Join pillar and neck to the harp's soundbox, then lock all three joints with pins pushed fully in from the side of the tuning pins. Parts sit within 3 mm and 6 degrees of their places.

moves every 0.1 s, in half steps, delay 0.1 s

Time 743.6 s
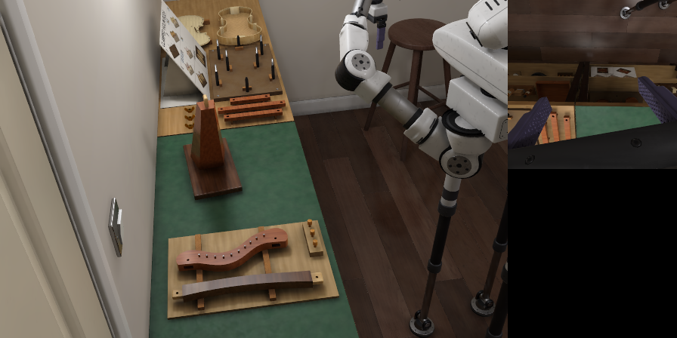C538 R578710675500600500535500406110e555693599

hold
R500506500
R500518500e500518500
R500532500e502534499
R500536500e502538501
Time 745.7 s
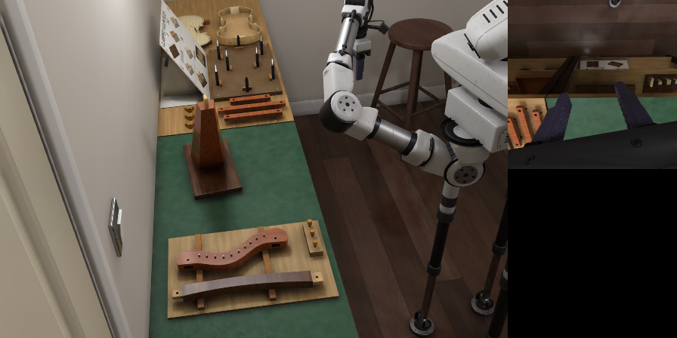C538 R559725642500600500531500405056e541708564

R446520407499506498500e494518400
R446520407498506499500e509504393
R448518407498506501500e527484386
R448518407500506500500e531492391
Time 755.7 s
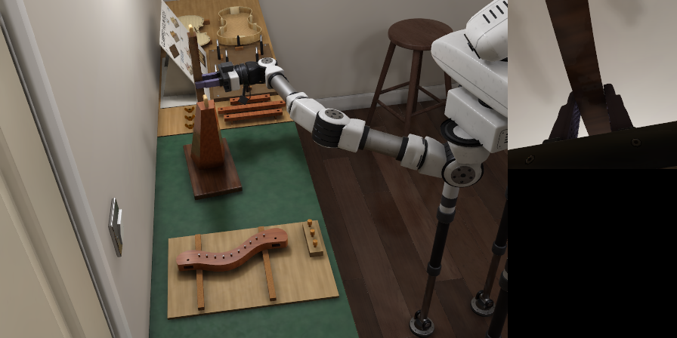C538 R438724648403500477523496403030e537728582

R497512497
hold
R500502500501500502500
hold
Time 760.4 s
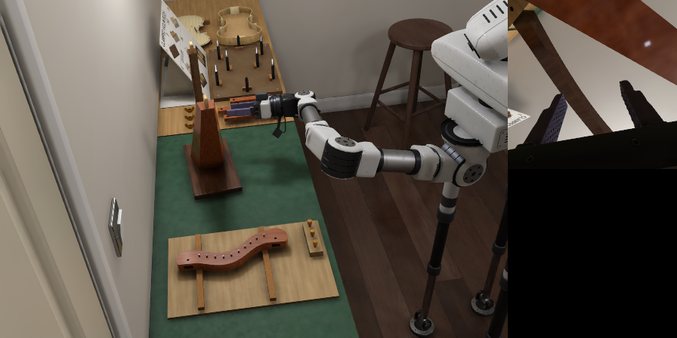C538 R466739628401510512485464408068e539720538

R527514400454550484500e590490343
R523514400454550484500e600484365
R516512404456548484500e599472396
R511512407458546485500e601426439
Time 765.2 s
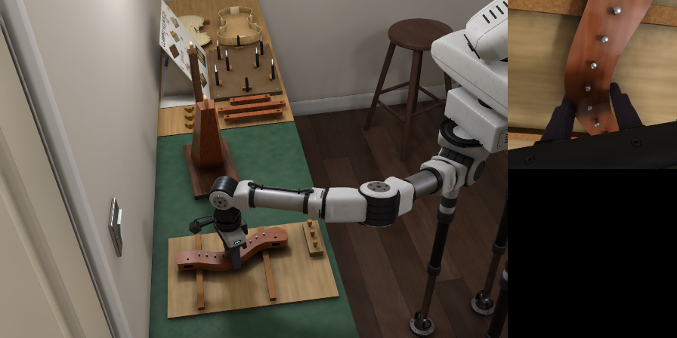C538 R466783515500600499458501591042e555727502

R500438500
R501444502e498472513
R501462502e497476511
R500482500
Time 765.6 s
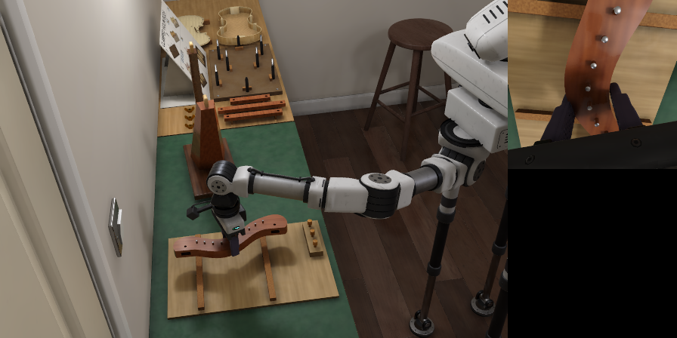C538 R466771515500600499458501591042e555722504

hold
hold
hold
R504482515506496505500
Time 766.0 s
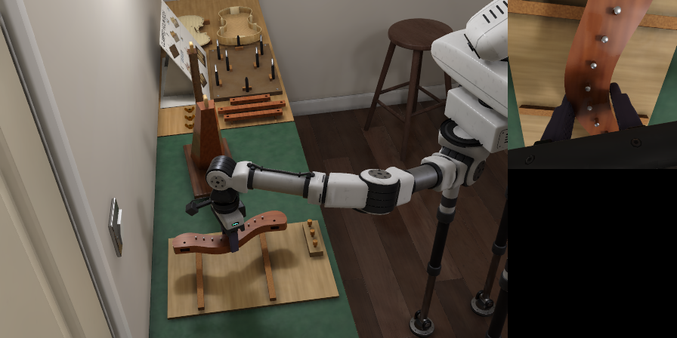C538 R466768515500600499458501591042e555721505

R510464535509490510500
R514444556516480520500
R515430573522474527500
R515420581526470532500e548484459
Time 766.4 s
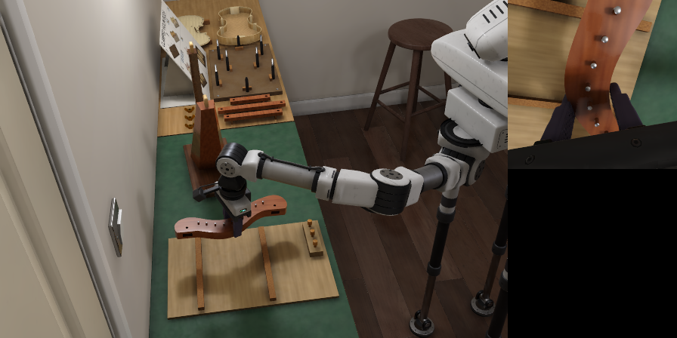C538 R469758526485599509447485584042e563717498

R514416585528468533500e549490461
R512416584529466535500e543488469
R508416585529466535500e530502475
R506416586529468535500e520502484
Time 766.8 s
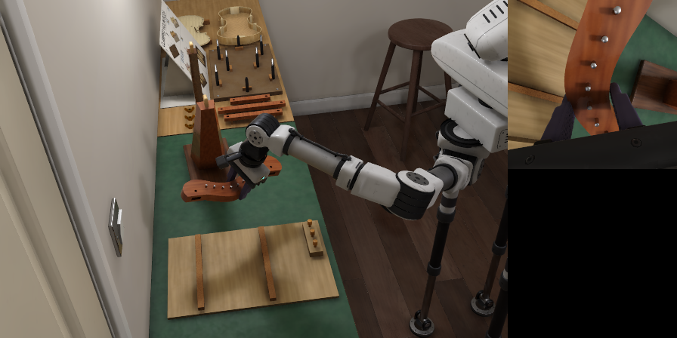C538 R471742542460590519437458566042e570714493

R502418587527468536500e510500493
R500418587527468536500e499498502
R498418588527468536500e484500511
R494420587527468536500e473496522
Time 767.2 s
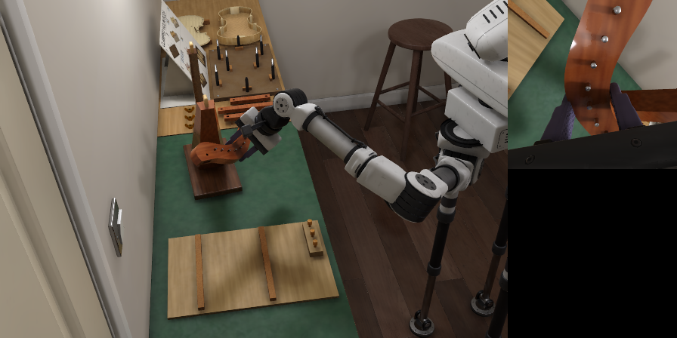C538 R471722563430568521441428535042e572714492

R490420588529468535500e460496535
R488424589528468533500e446498549
R484426588527466536500e431506564
R476430588525466536500e428500581
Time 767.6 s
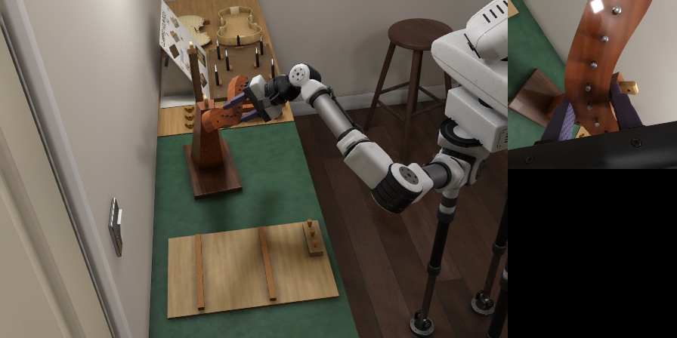C538 R468705582411543512457410505042e560714502

R470434590527466536500e424504597
R462440590527466536500e430500610
R453450589527466536500e439496620
R444462585525468536500e440516630
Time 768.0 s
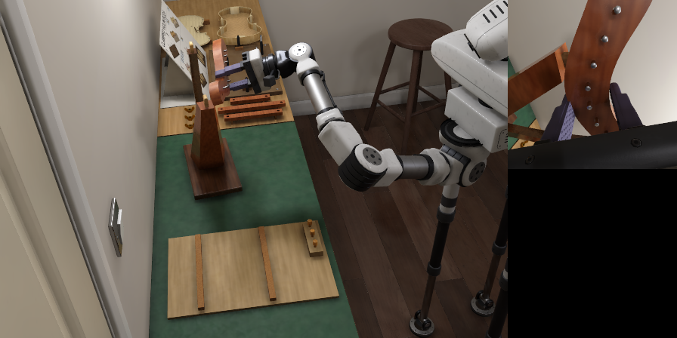C538 R461694599402521497480404481042e549714519

R436478579522472533500e449526632
R433500563515478523500
R440512545508486514500
R461516524504494507500
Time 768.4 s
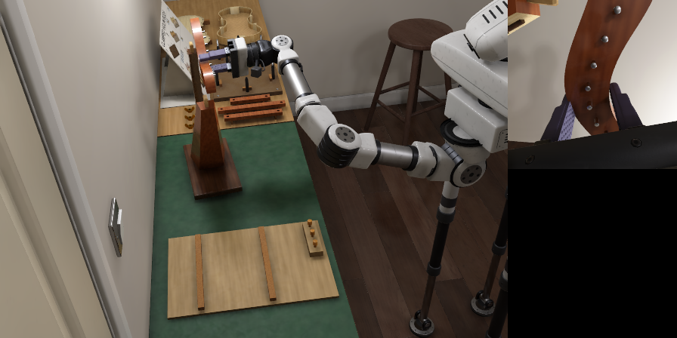C538 R446691616402502478506407465042e537718550

R481516508
R494516500
R497514497500500500500
R498510499
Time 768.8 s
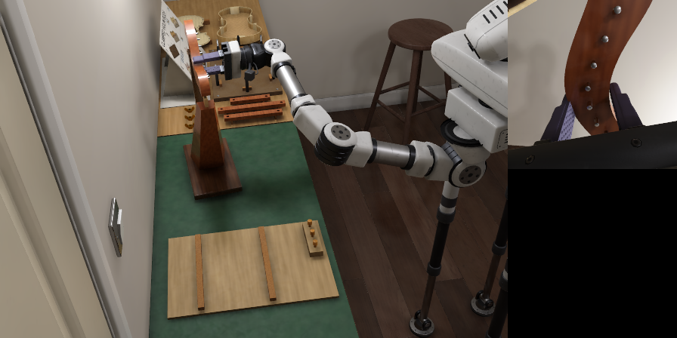C538 R444694617402501478508407464042e537720552

hold
hold
hold
R501502498
R501506498
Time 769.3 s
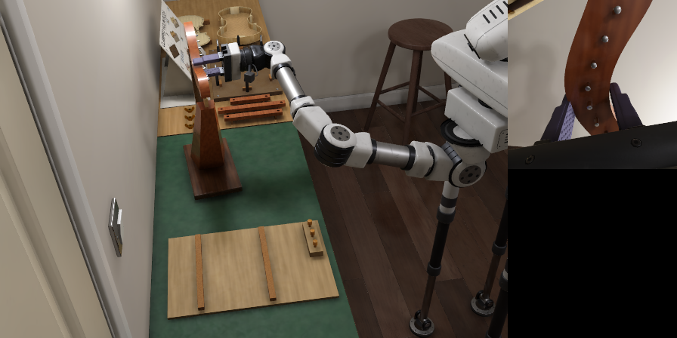C538 R444695617402501478508407464042e536721552

R501508498
R502510499
R500512500
R500512500
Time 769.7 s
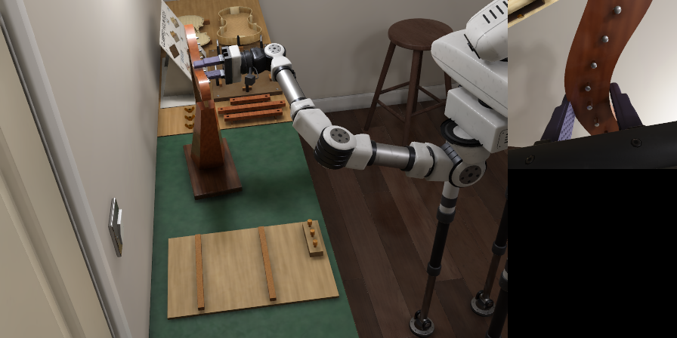C538 R444697617402501478508407464042e536721551

R500516500
R500520500
R500522500
R500520500
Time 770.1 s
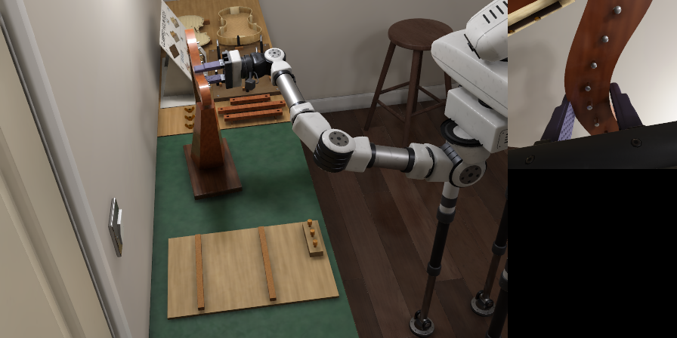C538 R444701617402501478508407464042e536724550

R500516500e499504496
R500512500e501498496
hold
hold
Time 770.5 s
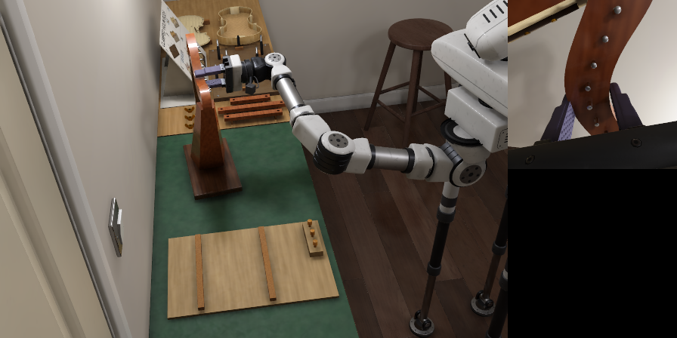C538 R444704617402500478508407464042e535724549

R499504498
hold
R499504498499500498520
hold
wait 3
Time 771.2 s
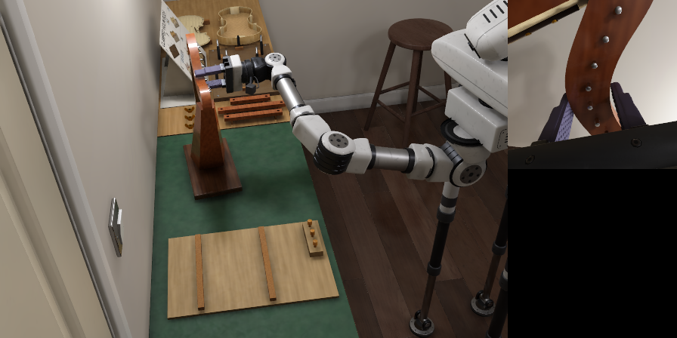C538 R444704617402501478507407464053e535725549

hold
R502500501
R514500504
R527500507
R542500509
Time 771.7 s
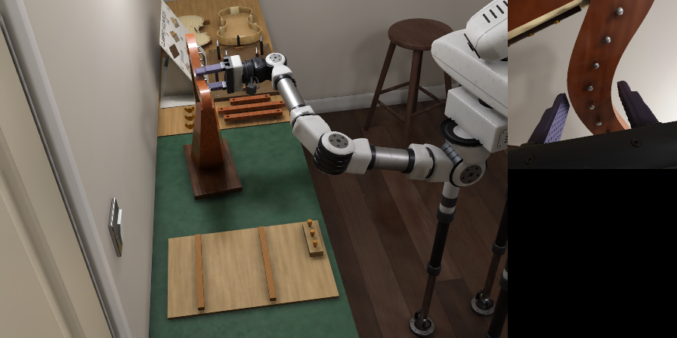C538 R446704617402501478507407464062e536725549

R553500510
R549500511
R536500508
R518500503
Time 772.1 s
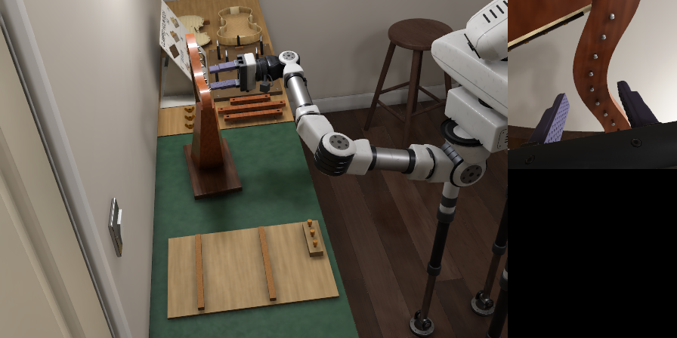C538 R456704619402501478507407464062e536724547

R504500501
hold
hold
R511510488496506495470
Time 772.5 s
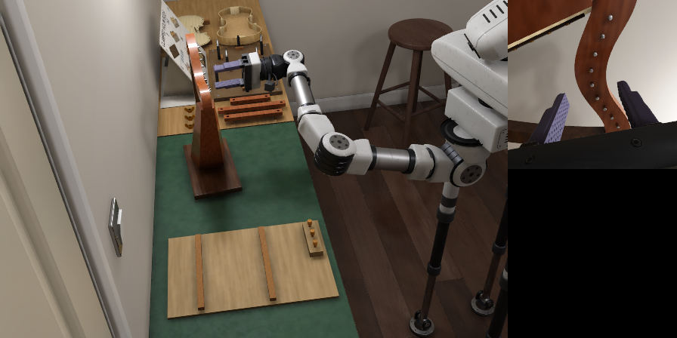C538 R458704620402501478507407464062e536724547

R524524474490514488500e510500443
R535540456483526478500e520506405
R546552445474536468500e533512378
R556558436470544463500e547518368
